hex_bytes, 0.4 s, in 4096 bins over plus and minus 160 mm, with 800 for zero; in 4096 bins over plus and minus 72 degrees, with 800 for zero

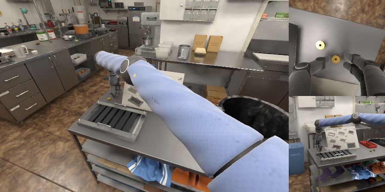R -238 602 871, 0 100 0, 17 0 99, 40, tips 0 -32 177, 15 30 178, -15 30 178. Head -9 35. Camera 634, 0 58 81, 100 0 0

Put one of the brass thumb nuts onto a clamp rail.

80B7DD851800800800CBA8008248038007E18038007D47FB800800
